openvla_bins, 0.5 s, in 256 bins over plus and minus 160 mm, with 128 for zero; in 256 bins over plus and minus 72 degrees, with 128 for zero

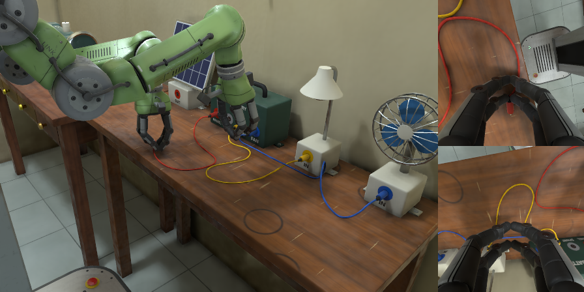R 51 -36 908, 16 81 57, -57 -40 72, 0, tips 19 -7 146, 18 6 146, -18 6 146, -18 -7 146. L -172 -7 1042, 3 93 38, -91 17 -37, 0, tips 18 4 148, 18 -7 149, -18 -11 147, -18 6 147. Base. Camera 522, 2 -88 -47

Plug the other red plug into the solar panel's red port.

128 128 128 128 128 128 1 128 128 128 128 128 128 128 128 128 128 128 128 124 102 128 134 141 123 0 128 128 128 128 128 128 128 128 128 128 128 128 128 128 128
